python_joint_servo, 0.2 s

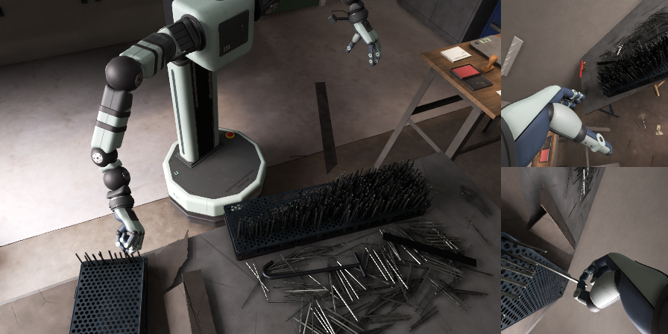R joints 130 57 -43 81 -42 27 -94, 421 -713 197, 27 -76 -59, 96 27 8, 0, tips 14 33 91, 16 45 92, 5 37 57, -8 35 51. L joints 152 41 48 113 60 -8 -23, 504 220 409, 0 0 -100, -100 0 0, 81, tips 13 10 103, 18 -89 104, 3 -89 105, -11 -90 102. Torso joints 623. Base. Camera 987 -880 1161, -42 49 -76, 73 68 4
right.servo_j([2.271, 0.992, -0.743, 1.408, -0.725, 0.473, -1.644])
right.gripper.move(0.000)
right.move_thumb(0.014, 0.033, 0.091)
right.move_index(0.016, 0.045, 0.092)
right.move_middle(0.005, 0.037, 0.057)
right.move_ring(-0.008, 0.035, 0.051)
left.servo_j([2.652, 0.713, 0.830, 1.973, 1.041, -0.133, -0.397])
left.gripper.move(0.081)
left.move_thumb(0.013, 0.010, 0.103)
left.move_index(0.018, -0.089, 0.104)
left.move_middle(0.003, -0.089, 0.105)
left.move_ring(-0.011, -0.090, 0.102)
torso.move(0.623)
base.move(0.000, 0.000, 0.000)

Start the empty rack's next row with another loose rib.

right.servo_j([2.243, 1.003, -0.717, 1.413, -0.730, 0.491, -1.661])
right.move_thumb(0.015, 0.036, 0.089)
right.move_index(0.017, 0.042, 0.090)
right.move_middle(0.005, 0.037, 0.058)
right.move_ring(-0.008, 0.034, 0.051)
